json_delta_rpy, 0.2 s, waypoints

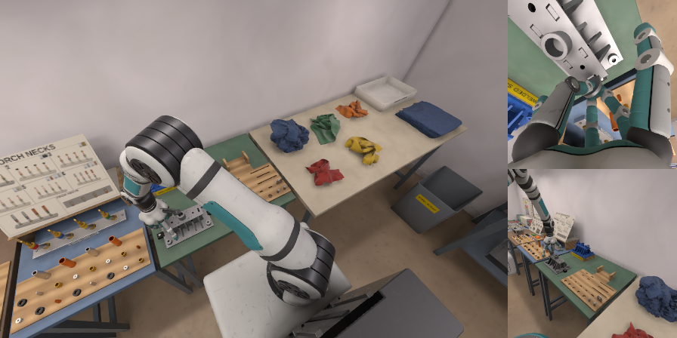R 510 316 906, 0 0 -100, -2 100 0, 0, tips 0 -4 144, 89 -29 145, 5 6 146, -6 6 147, -89 -29 145. Base. Camera 9 153 1733, 54 -30 -79, -48 -88 0

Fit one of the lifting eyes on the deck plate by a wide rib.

{"arm": {"position": {"x": -0.4, "y": 0.2, "z": -7.5}, "grip": 0.10, "thumb": {"thumb_x": 0.0, "thumb_y": 20.7, "thumb_z": -16.1}, "index": {"index_x": -0.2, "index_y": 0.0, "index_z": 0.1}, "middle": {"middle_x": -13.8, "middle_y": -18.4, "middle_z": -17.1}, "ring": {"ring_x": 14.8, "ring_y": -18.4, "ring_z": -17.3}, "little": {"little_x": -0.1, "little_y": 0.0, "little_z": -0.1}}}
